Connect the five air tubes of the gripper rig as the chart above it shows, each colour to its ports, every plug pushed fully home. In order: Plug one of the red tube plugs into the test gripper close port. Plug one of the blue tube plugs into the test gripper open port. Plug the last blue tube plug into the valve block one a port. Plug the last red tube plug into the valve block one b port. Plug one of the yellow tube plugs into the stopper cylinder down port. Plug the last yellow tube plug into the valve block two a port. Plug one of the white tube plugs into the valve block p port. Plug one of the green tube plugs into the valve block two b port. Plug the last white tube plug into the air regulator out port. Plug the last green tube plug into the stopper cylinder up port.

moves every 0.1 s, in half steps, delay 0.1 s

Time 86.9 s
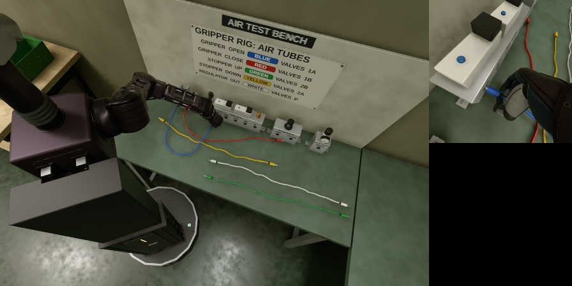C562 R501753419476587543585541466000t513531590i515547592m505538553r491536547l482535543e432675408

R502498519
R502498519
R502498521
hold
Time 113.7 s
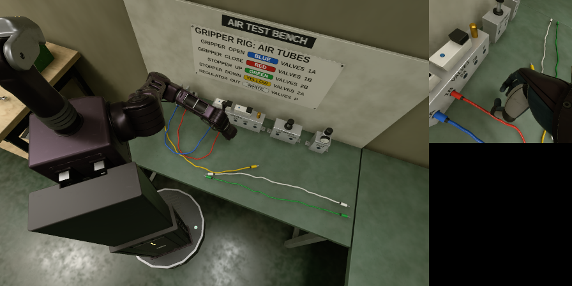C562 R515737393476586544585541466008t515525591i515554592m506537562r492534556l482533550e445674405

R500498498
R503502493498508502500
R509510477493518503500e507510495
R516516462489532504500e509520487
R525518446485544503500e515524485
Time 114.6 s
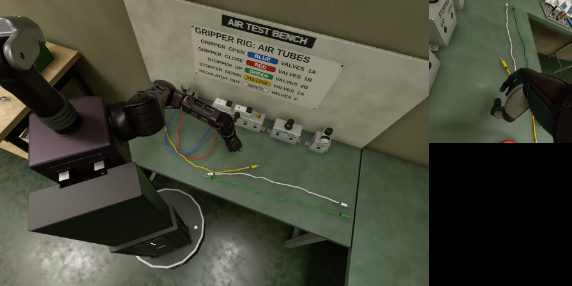C562 R526743375497593536556531423008t515525591i515554592m506537562r492534556l482533550e450680401

R546496421476554477500e523524478
R542490431481546474500e520522480
R535486444485536475500e518518483
R526486458488526479500e513514486
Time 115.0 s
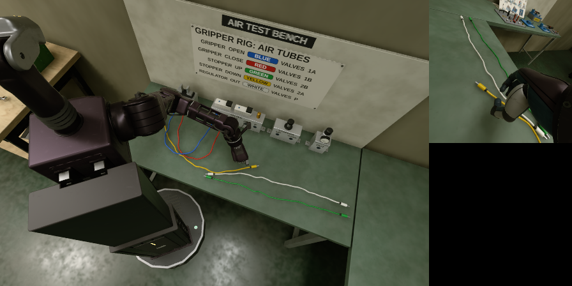C562 R536742359523596517527511404008t515525591i515554592m506537562r492534556l482533550e455685397

R517490477492516486500
R506496489
R501498496498502498500
hold
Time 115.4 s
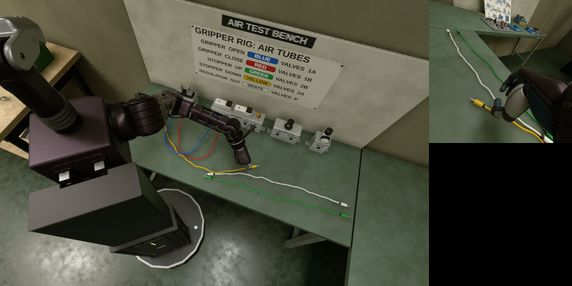C562 R540740354532594510518504402008t515525591i515554592m506537562r492534556l482533550e457687395

hold
hold
hold
R496500501
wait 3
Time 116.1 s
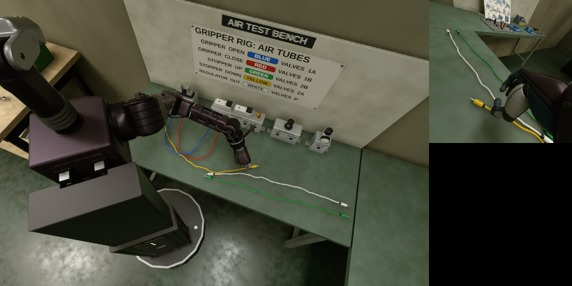C562 R540740354533594510518504402008t515525591i515554592m506537562r492534556l482533550e457687395

R498516500
R498530500502500498500
R498526498
R498514498
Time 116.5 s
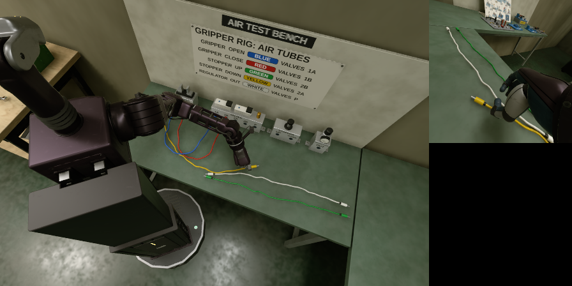C562 R540744355533594510518504402008t515525591i515554592m506537562r492534556l482533550e457688394

hold
R498502500
hold
hold
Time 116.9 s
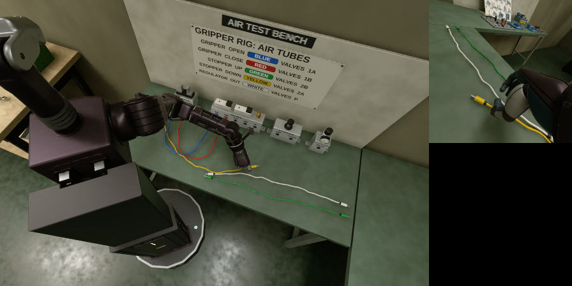C562 R540746354533594510518505402008t515525591i515554592m506537562r492534556l482533550e457688393

hold
R513522505
R527546507498500500500
R524562505
R510564502500502500500
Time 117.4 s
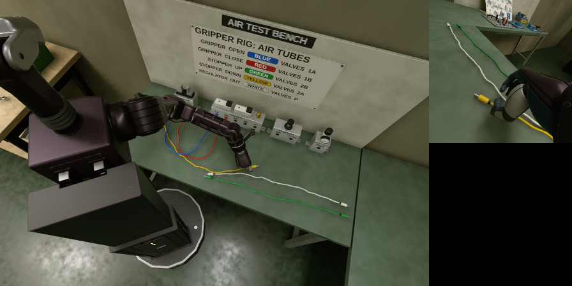C562 R543751355533594510518504402008t515525591i515554592m506537562r492534556l482533550e460690391

R500552500
R498534500500500500500e505518474
R498516500e498516477
R498506500e497512483
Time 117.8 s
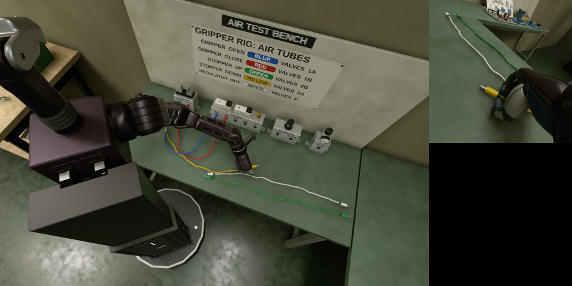C562 R545762356533594509517503402008t515525591i515554592m506537562r492534556l482533550e463694386

hold
hold
Rt499504500i500496501
hold
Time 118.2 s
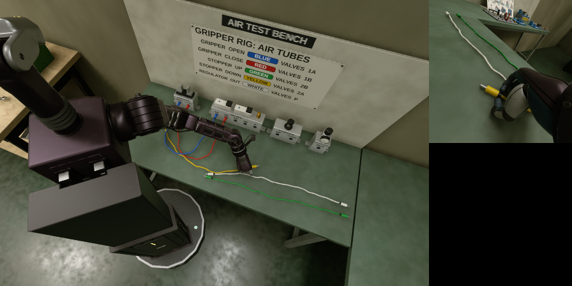C562 R545762355533594509518503402008t515525590i515554591m506537562r492534556l482533550e463695383

Rt500504500i500496501
Ri500495500
hold
Rt500502500i500495500
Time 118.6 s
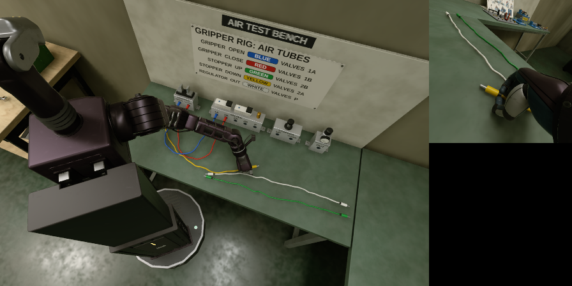C562 R545762355533594509518503402001t514529590i515549591m506537562r492534556l482533550e463695383

Rt500501499i500498499
Rt501506497i501494497m500500498r500500498l500500498
R498500502t501509495i502491495m500500497
R496484499r500500497
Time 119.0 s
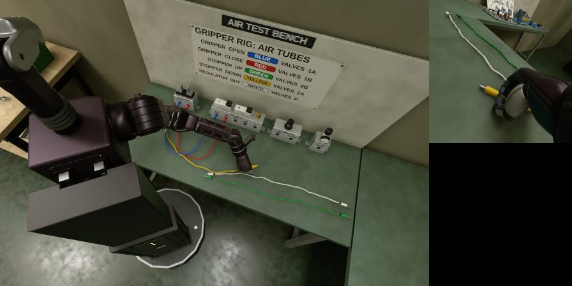C562 R545762355533594509518503402000t515529590i516547591m506537562r492534555l482533549e463695383

R498462500502498500500t501507497i501493497m500500497l501500498
R500436500503494496500t501504498i500496498r500500498
R505416497505492495500t500504499i500496499m500500497r500500498l500500498
R520410490505488493500i500496498r500500498l500500498
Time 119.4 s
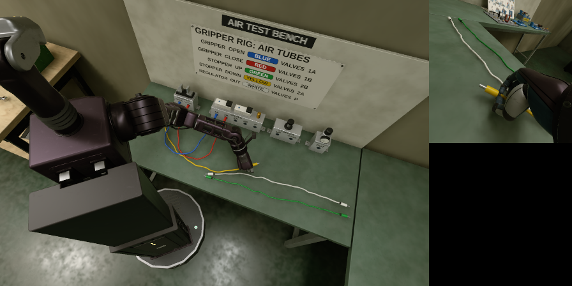C562 R545755355534594511519504402000t515530590i516546591m506537558r492533552l483533547e461693386

R541414479506486491500t501506498i501495498m500500497r500500498
R561430471508486491500t501505498r500500498l500501498
R574444464508488491500i501496498r500501498
R583454459508486491500m500501499
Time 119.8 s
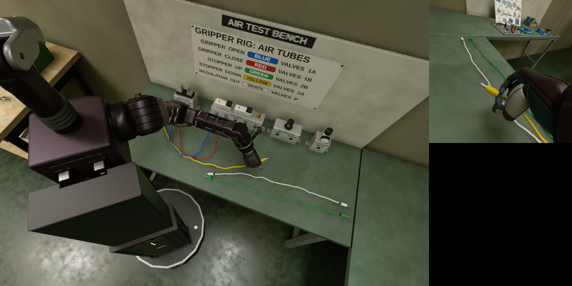C562 R553738352537591519529508405000t515529590i516546592m506537555r492533550l482534545e464692387

R585462460508486491500i500495498r500501499
R585466460508486491500t500506497i500494497r500501499
R585468460506486491500t501507496i501493496m500500499l500501499
R588470458508488491500t501509496i502492496r500501499
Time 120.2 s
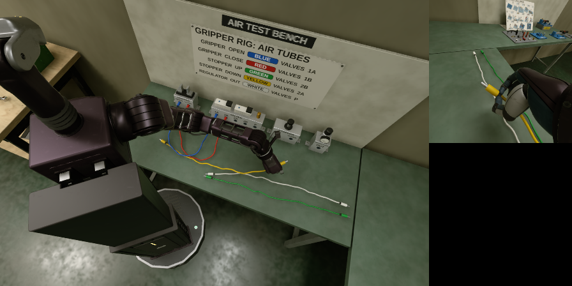C562 R572729344540587527539511408000t515529591i515546592m506538554r492535548l482534544e481693378

R588472458508488491500i502492495
R588472458508486489500t501510495i501491495r500501499
R583474459506486491500e567480415
R574476466505490493500e554482409
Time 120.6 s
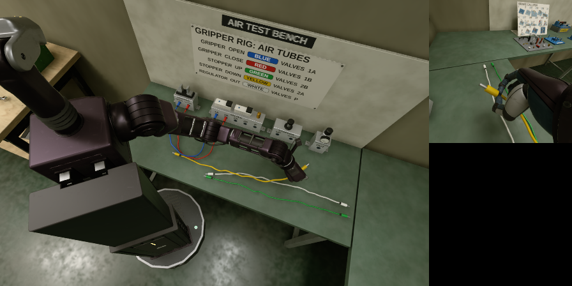C562 R591723336542583537548513414000t515530590i519545592m506538553r492536547l482535543e497690365

R559480471503494494500e542482419
R530488481503498496500e524486450
hold
Rt501508496i496494496
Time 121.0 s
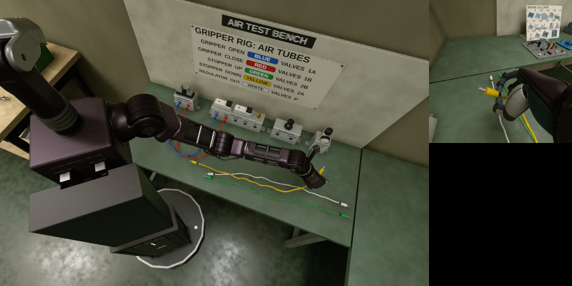C562 R604719330543580541554514417000t514530590i521545591m506538553r492536547l482535543e506687349

R495500503t501505498i496496498
Ri497496498
Rt502505498m500500501r499500501l500500501 B498498500
B493491500
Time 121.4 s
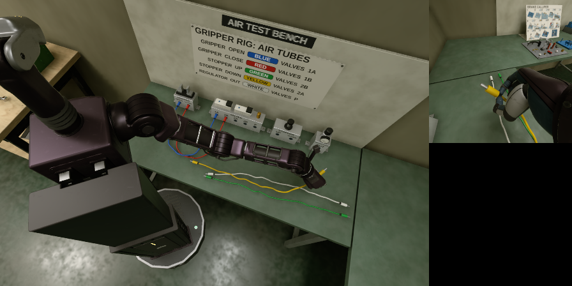C562 R604719330543580541554514417000t513529591i516546592m506538553r492536547l482535543e506687349

Rr500500501 B485482500
B476472500
B469464499
B464458499
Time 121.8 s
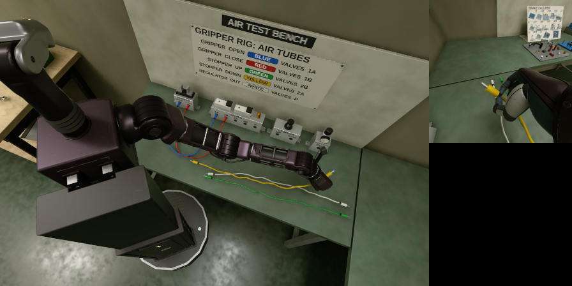C562 R612719327544580541554514417000t514529591i516546592m506538554r492536548l481535544e515686345

B461454499
B460453499
B461454499
B464458500
